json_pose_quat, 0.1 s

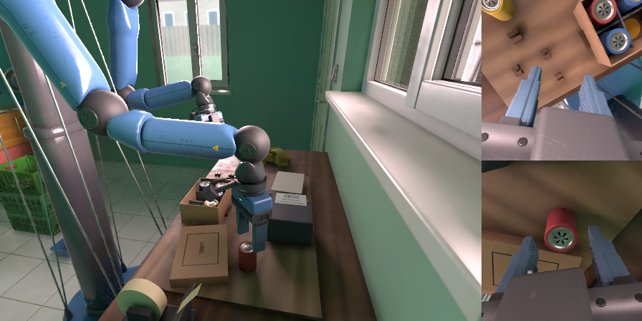R 566 -217 898, 0 0 -100, 64 -77 0, 60. L 369 172 970, 26 -22 -94, -65 -76 0, 46. Base. Camera 643 -684 1282, -19 90 -38, 98 20 -1
{"right": {"position": [0.566, -0.217, 0.898], "rotation": [0.000, -0.941, -0.339, -0.002], "gripper": 0.060}, "left": {"position": [0.369, 0.172, 0.970], "rotation": [0.058, 0.924, -0.340, 0.164], "gripper": 0.046}, "base": [0.000, 0.000, 0.000]}

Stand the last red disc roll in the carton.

{"right": {"position": [0.567, -0.217, 0.894], "rotation": [-0.001, -0.941, -0.339, -0.002]}, "left": {"position": [0.370, 0.172, 0.970]}}
